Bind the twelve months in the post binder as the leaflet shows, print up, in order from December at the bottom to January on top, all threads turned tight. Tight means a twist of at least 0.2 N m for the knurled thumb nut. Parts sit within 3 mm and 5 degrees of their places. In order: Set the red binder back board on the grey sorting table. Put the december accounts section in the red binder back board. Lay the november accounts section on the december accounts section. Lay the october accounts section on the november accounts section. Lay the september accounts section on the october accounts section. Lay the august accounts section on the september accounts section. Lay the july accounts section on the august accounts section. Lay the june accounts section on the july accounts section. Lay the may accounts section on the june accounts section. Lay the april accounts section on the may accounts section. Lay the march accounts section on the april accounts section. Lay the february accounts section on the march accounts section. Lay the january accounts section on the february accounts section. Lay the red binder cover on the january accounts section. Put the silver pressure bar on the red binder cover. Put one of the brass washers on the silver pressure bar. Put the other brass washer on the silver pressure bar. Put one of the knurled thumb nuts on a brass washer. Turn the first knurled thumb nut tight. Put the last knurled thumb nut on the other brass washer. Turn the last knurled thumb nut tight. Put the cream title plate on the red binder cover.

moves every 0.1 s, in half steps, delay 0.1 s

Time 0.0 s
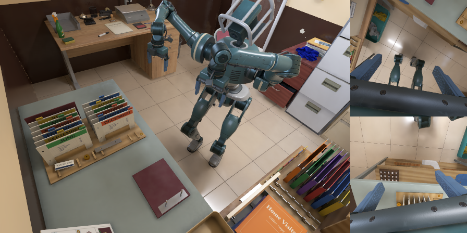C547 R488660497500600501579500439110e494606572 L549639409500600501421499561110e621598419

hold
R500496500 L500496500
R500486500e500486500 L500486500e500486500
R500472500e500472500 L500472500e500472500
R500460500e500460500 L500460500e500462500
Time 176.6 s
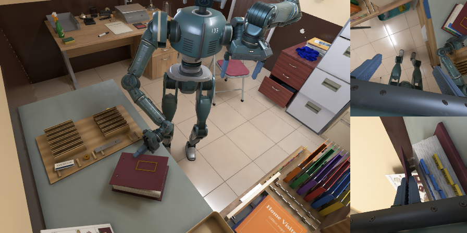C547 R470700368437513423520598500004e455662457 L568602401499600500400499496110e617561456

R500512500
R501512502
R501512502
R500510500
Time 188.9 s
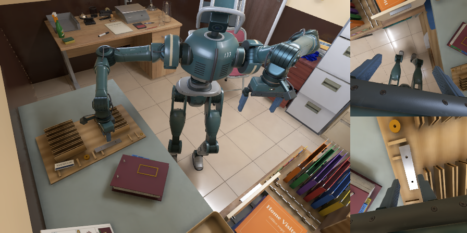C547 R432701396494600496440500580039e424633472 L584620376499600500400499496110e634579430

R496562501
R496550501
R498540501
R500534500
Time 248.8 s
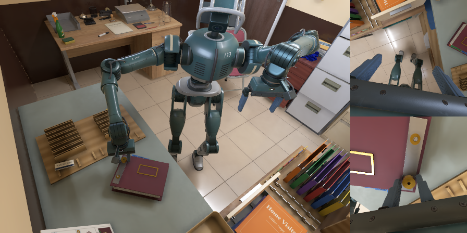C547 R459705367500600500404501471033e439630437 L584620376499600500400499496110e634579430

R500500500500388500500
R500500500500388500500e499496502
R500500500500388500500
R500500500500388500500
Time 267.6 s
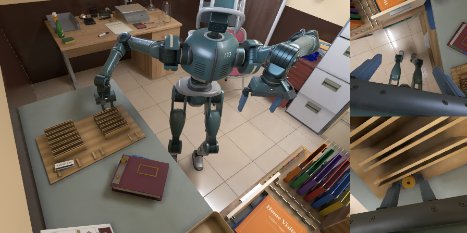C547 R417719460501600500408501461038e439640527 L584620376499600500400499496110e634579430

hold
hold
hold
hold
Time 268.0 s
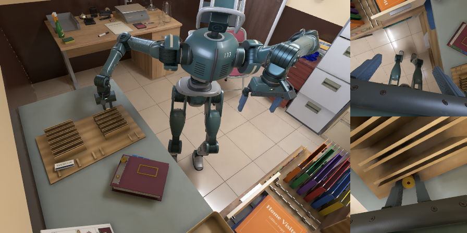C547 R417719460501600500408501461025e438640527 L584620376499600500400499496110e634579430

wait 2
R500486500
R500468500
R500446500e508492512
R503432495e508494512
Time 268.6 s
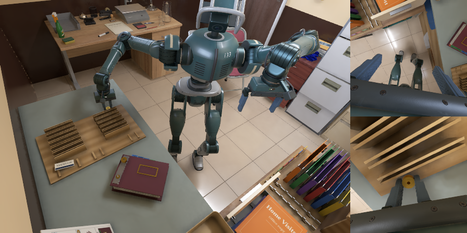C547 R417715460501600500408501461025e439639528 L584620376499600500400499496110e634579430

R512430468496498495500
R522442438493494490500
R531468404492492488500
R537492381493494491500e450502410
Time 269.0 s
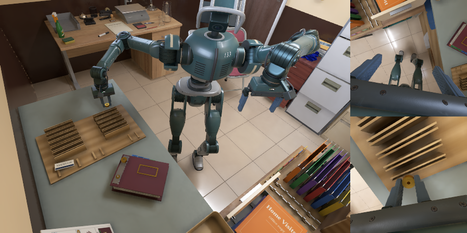C547 R420701451506600497409504458025e437637526 L584620376499600500400499496110e634579430

R541502372496494493500e450500396
R542502370496494495500e456494383
R543502373497494497500e466484379
R543500371496494499500
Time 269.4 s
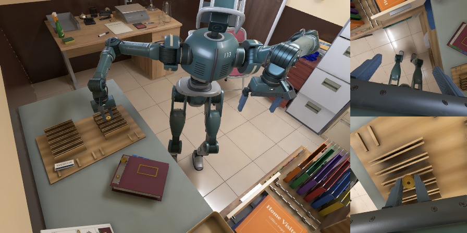C547 R429701424511599495411507454025e427637504 L584619376499600500400499496110e634579430

R541500374
R541496372498496501500
R543494373499494502500
R544492375499494502500
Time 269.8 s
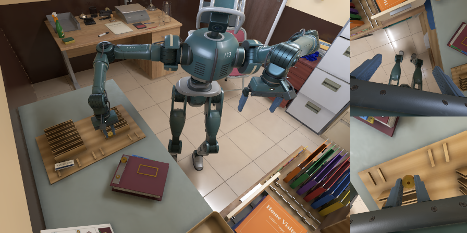C547 R438701397511599494413507451025e424630476 L584620376499600500400499496110e634579430

R544488375499494504500e539474368
R542486378502494506500e553476371
R543480380502494506500
R541480389502494506500
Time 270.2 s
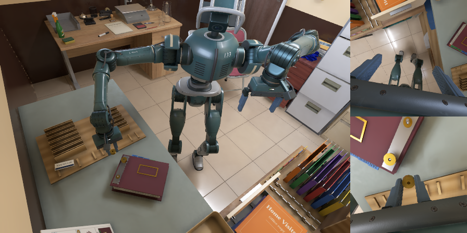C547 R447699371508600496415505447025e432625448 L584620376499600500400499496110e634579430

R534480407502494508500
R527484426502496508500
R521488442502496508500
R515494458504496507500
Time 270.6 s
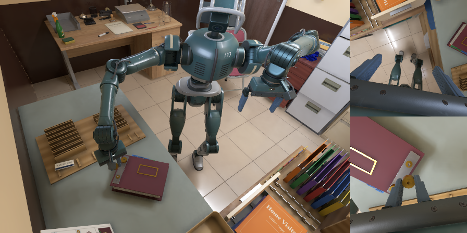C547 R453695352503600498417502445025e447624428 L584620376499600500400499496110e634579430

R508496477
R502498493501498502500
hold
hold
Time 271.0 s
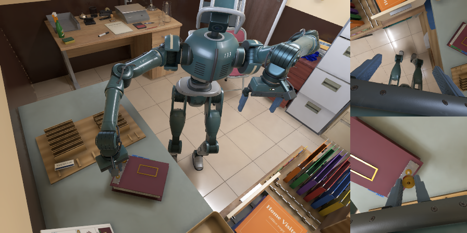C547 R455694347501600500418501443025e454625421 L584620376499600500400499496110e634579430

R500514500
R500526500
R499528502
R501522502
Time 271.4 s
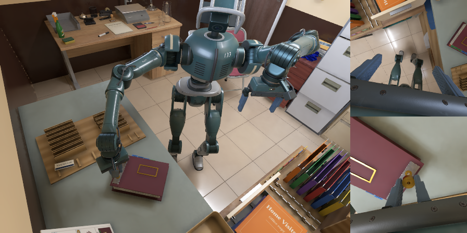C547 R455698348501600500418500443025e454627421 L584620376499600500400499496110e634579430

R500518500
R500514500
R500508500
hold
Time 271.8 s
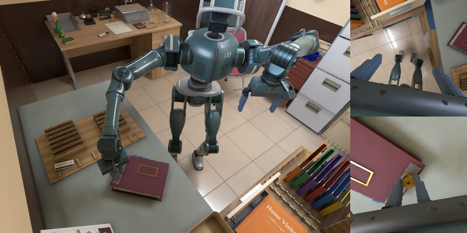C547 R455701348501600500418500443025e454628421 L584620376499600500400499496110e634579430

hold
R500500500
R500502500
R500504500
R500506500
R500506500
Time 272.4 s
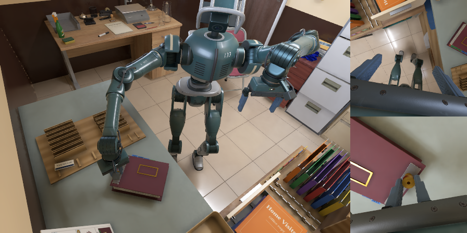C547 R455702348501600500418500443025e455629421 L584620376499600500400499496110e634579430

R499508498
R500510500
R500508500
R500504500
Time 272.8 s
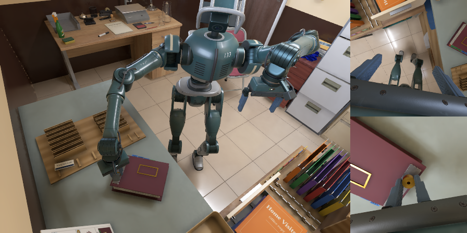C547 R455704348501600500418501443025e455630420 L584620376499600500400499496110e634579430

hold
hold
R500502500502522501504
R500502500502548499500
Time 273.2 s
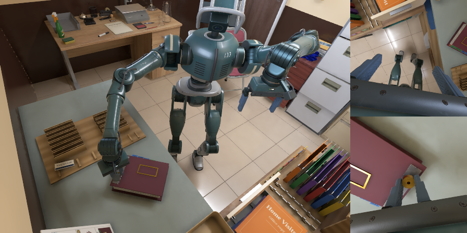C547 R455704348501600500417501444025e455630420 L584620376499600500400499496110e634579430

R500502500500574500500
R500502500500594500500e501490498
R500502500500604500500
R500502500500606500500
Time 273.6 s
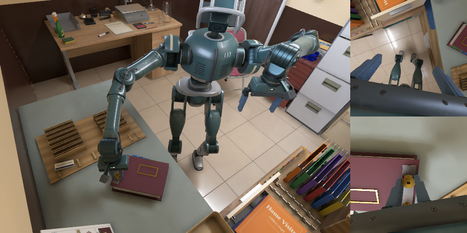C547 R455704348501600501400501500024e456629420 L584620376499600500400499496110e634579430

R500502500500606500500
R500502500500608500500
R500502500500606500500
R500502500500606500500
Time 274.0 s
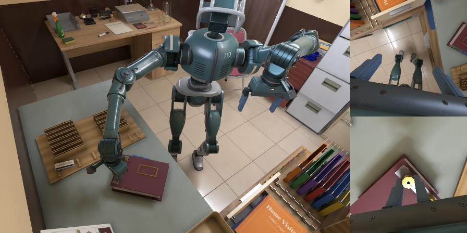C547 R455704348501600501429500570024e456629419 L584620376499600500400499496110e634579430

R500502500500608500500
R500502500500608500500
R500502500500606500500
R500502500500606500500e503490497 Le500498500
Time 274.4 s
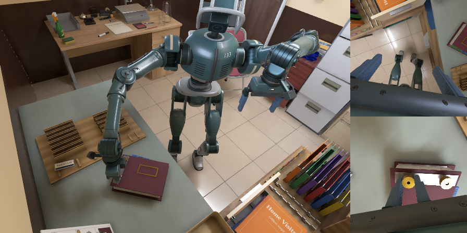C547 R455704348501600500499500600024e456628419 L584620376499600500400499496110e634579430

R500502500500606500500
R500502500500604500500e499500502
R500502500498586501500
R500502500498558501510
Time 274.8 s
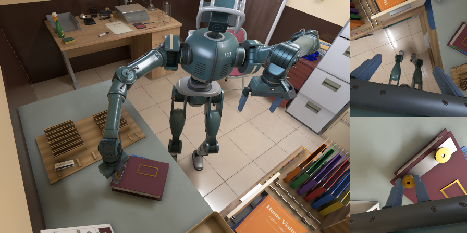C547 R455704348501600500568499573024e457627419 L584620376499600500400499496110e634579430

R500502500500510500509
R499500498499464498500
R499500498500426500500
R498500501500402500500
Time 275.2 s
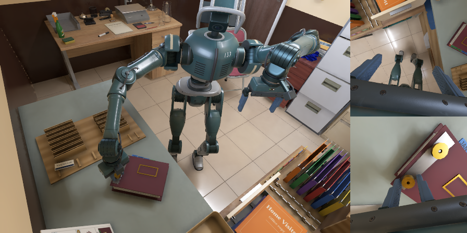C547 R455705348501600500566499575033e457627419 L584620376499600500400499496110e634579430

R500500500500390500500
R498500501500388500500
R500500500500390500500
R500500500500390500500
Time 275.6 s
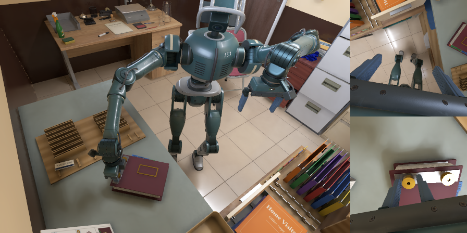C547 R455705348501600500493500600033e456629419 L584620376499600500400499496110e634579430

R500500500498388501500
R500500500500388500500
R500500500501388502500
R502500499500388500500
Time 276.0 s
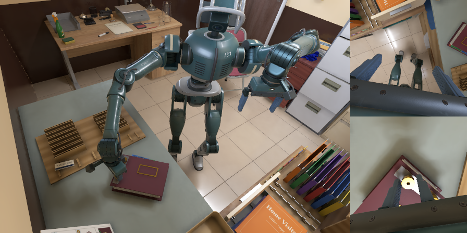C547 R455704348501600501422500563033e456630420 L584620376499600500400499496110e634579430

R500500500500390500500
R500500500500390500500
R500500500500388500500
R500500500500388500500
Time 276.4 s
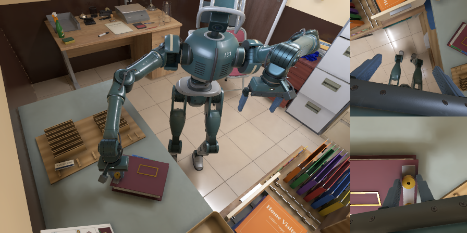C547 R455704348501600501401501486033e456631420 L584620376499600500400499496110e634579430

R498500501500390500500
R500500500500390500500e500496500
R500502500500390500500
R500500500500388500500
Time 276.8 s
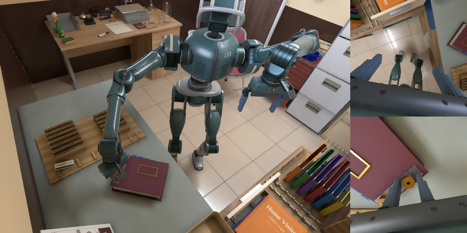C547 R455705348500600500442500418033e455631420 L584620376499600500400499496110e634579430

R500500500500388500500
R500500500500390500500
R500500500500390500500
R501500502500388500500
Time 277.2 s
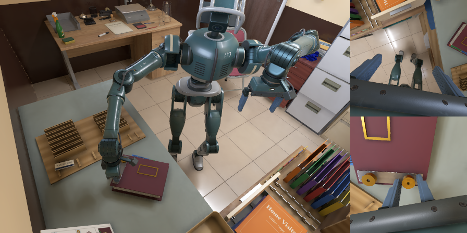C547 R455704347500600500520500402033e455632420 L584620376499600500400499496110e634579430

R500500500500388500500
R500500500501392502500
R502500499500412500500
R500500500500436500500
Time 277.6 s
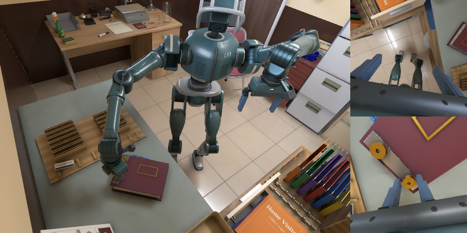C547 R455704348500600500584500446033e455633421 L584620376499600500400499496110e634579430

R498500501500464500500
hold
hold
hold
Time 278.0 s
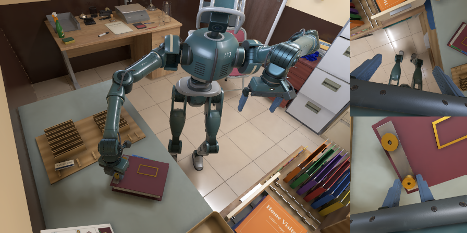C547 R455704348501600500594499466033e454633421 L584620376499600500400499496110e634579430

R500500500500524500484
R500500500500550500500
R500500500500578500500e503492495
R500500500500598500500
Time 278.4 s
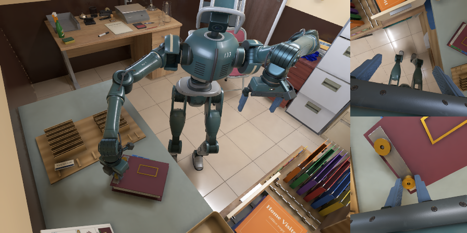C547 R455704348501600500583500444026e454633421 L584620376499600500400499496110e634579430

R500500500500610500500
R498500501500610500500
R498500501500612500500
R498500501500612500500
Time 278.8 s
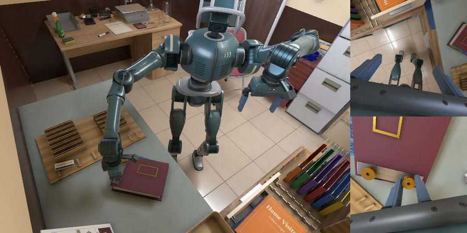C547 R455704348500600500519500402026e455632420 L584620376499600500400499496110e634579430

R498500501500612500500
R498500501500612500500
R498500501500612500500
R498500501500612500500e503490497
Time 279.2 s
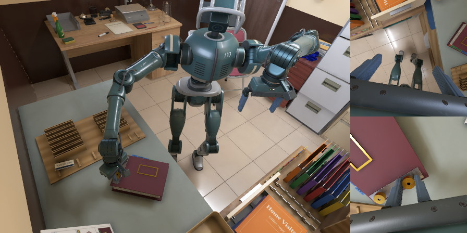C547 R455705347500600500441500419026e455632420 L584620376499600500400499496110e634579430

R499500502500612500500
R499498502500610500500
R501498502500610500500
R501498502500612500500
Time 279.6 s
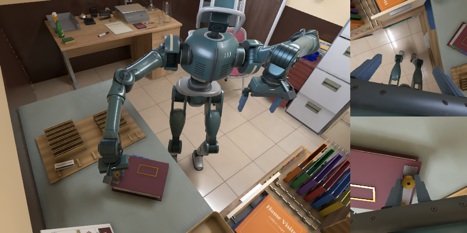C547 R455705347500600500401500488026e456630420 L584620376499600500400499496110e634579430

R501498502500612500500
R501498502500612500500
R501498502499612498500
R501498502499612498500
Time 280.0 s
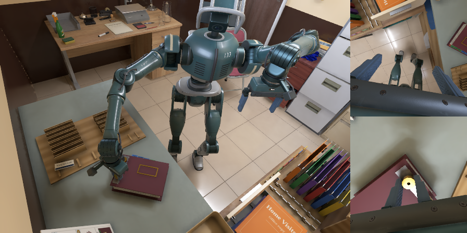C547 R455705347500600500424500564026e456630420 L584620376499600500400499496110e634579430

R501498502500612500500
R502498499500610500500e501490498
R502498499500610500500
R502498499499610498500
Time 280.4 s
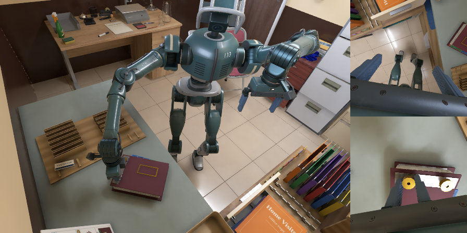C547 R455705348501600500495500600026e456629420 L584620376499600500400499496110e634579430

R502498499499612498500
R502498499500610500500
R502498499500590500500
R501498498498560501510
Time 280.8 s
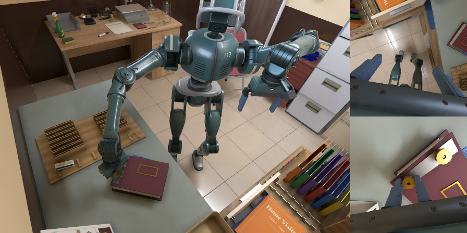C547 R455705348501600500568499574026e456628419 L584620376499600500400499496110e634579430

R501498498498512501507
R500498500500466500500
R499502502502426499500
R498502501500400500500
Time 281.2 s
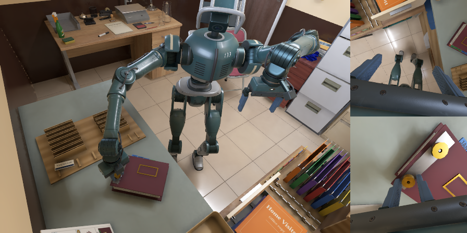C547 R455704347501600500566500575033e456628419 L584620376499600500400499496110e634579430

R500502500500390500500
R500500500500388500500e500498500
R500500500501388502500
R500500500501388502500
